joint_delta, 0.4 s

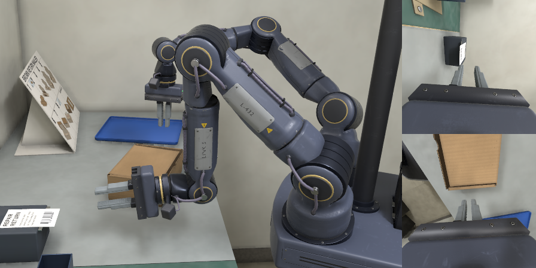R joints 11 52 45 71 -53 83 -62, 570 -130 150, 0 0 -100, 99 16 0, 10. L joints -4 48 -15 130 23 -86 81, 518 314 122, 88 46 -12, 11 6 99, 26. Torso joints 486. Base. Camera 11 1098 632, 31 -88 -36, -94 -35 4

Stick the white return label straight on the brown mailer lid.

R500500500499500500500500 L522531494445481525502504 B500500500
